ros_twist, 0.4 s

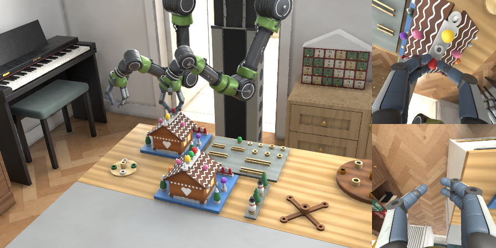R 384 -445 114, 17 -12 -98, -3 99 -13, 25, tips 0 -21 146, 12 21 147, -12 21 147. L 479 -95 177, -1 1 -100, 35 -94 -1, 9, tips 0 13 145, 12 -13 146, -12 -13 146. Base. Camera 1863 635 951, -79 -39 -48, -41 91 -7

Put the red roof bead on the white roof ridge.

right_twist: {linear: {x: 0.000, y: 0.000, z: 0.000}, angular: {x: 0.00, y: 0.00, z: 0.00}}
right_gripper: {position: 0.025}
right_thumb: {thumb_x: 0.000, thumb_y: 0.000, thumb_z: 0.000}
right_index: {index_x: 0.000, index_y: 0.000, index_z: 0.000}
right_middle: {middle_x: 0.000, middle_y: 0.000, middle_z: 0.000}
left_twist: {linear: {x: 0.000, y: 0.001, z: 0.009}, angular: {x: 0.00, y: 0.00, z: 0.00}}
left_gripper: {position: 0.013}
left_thumb: {thumb_x: 0.000, thumb_y: 0.025, thumb_z: 0.008}
left_index: {index_x: 0.000, index_y: -0.023, index_z: 0.007}
left_middle: {middle_x: 0.000, middle_y: -0.020, middle_z: 0.005}
cmd_vel: {linear: {x: 0.000, y: 0.000}, angular: {z: 0.000}}
